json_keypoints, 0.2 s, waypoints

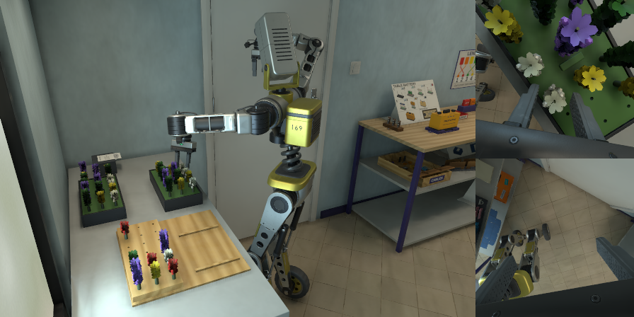R 297 -358 475, 0 0 -100, 0 -100 0, 110. L 451 171 111, -3 26 -97, 100 10 0, 44. Base. Camera -467 1410 839, 41 -81 -41, -89 -45 0
{"right": {"points": [297.0, -358.3, 594.8, 297.0, -293.3, 474.8, 297.1, -423.3, 474.9]}, "left": {"points": [453.9, 140.3, 227.3, 482.7, 174.6, 111.4, 419.0, 168.2, 111.4]}, "base": [0.0, 0.0, 0.000]}

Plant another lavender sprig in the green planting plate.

{"left": {"points": [454.0, 140.2, 250.6, 482.7, 174.6, 134.8, 419.0, 168.2, 134.8]}, "base": [-0.1, 0.0, 0.000]}
